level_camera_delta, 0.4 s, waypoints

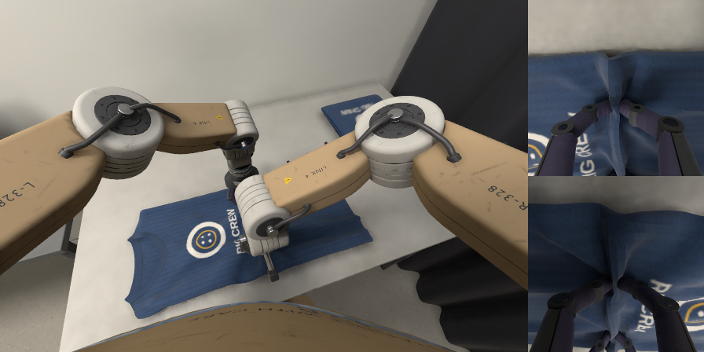R -14 592 196, -7 97 23, -95 0 -30, 2, tips 0 -10 144, 0 8 144. L -56 593 331, 2 100 -7, 95 0 30, 4, tips 0 10 144, 0 -11 145. Base. Head 0 54. Camera 610, 0 81 58, 100 0 0

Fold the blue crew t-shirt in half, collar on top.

R500497500500500500498t500526484i500464475 L500498499500500500496t500473484i500537475 B500500500
